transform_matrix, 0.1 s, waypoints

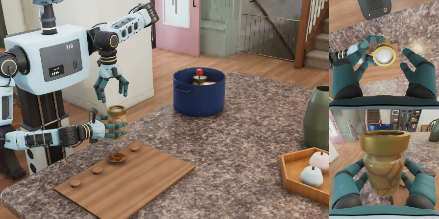R 400 18 113, 9 98 -18, 100 -9 0, 71, tips 18 -42 131, 19 45 131, -19 45 131, -19 -43 131. L 379 29 235, 1 1 -100, 25 97 1, 77, tips 19 47 131, 19 -46 131, -19 -47 131, -19 47 131. Base. Camera 1426 -877 808, -59 69 -42, 76 64 -2
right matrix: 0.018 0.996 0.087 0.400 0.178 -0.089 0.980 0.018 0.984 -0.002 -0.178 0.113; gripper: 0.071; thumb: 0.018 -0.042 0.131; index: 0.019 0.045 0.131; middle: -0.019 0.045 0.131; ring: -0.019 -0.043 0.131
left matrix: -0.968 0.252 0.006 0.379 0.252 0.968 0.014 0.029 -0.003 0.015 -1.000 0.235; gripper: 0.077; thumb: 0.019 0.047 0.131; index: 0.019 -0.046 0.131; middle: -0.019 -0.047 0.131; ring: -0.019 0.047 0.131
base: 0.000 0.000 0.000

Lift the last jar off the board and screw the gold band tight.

right matrix: 0.007 0.999 0.042 0.379 0.165 -0.042 0.985 0.019 0.986 0.000 -0.165 0.114; gripper: 0.057; thumb: 0.018 -0.018 0.127; index: 0.019 0.005 0.123; middle: -0.019 0.006 0.123; ring: -0.019 -0.005 0.123
left matrix: -0.967 0.256 0.008 0.378 0.256 0.967 0.004 0.023 -0.007 0.006 -1.000 0.220; index: 0.019 -0.047 0.131
